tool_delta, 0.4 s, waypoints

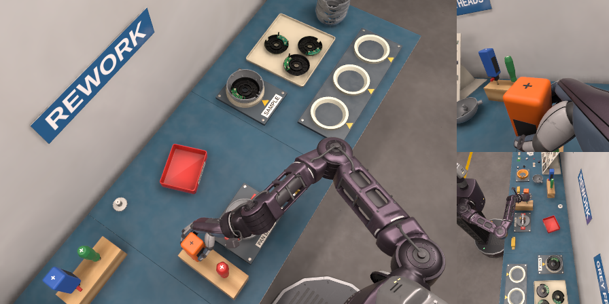R -132 993 196, -45 67 -59, -80 -1 60, 36, tips 13 13 105, 18 62 105, 3 62 105, -11 62 102, -23 59 91. Base. Camera 1177, -4 91 42, 100 4 0

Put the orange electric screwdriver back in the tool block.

R488499511499500499485t501526493i500487497m500491498r500498500l500499500
